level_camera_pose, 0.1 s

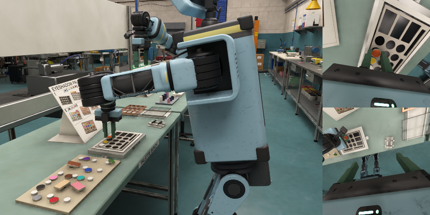R -98 111 1243, 0 100 0, 31 0 95, 110. L -237 418 1065, 0 100 0, 98 0 -18, 25. Base. Camera 467, 0 26 97, 100 0 0
R476528561500600500531500595110 L441604516500600500598500482025 B500500500

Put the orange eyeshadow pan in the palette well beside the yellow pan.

L440606516500600500598500482022
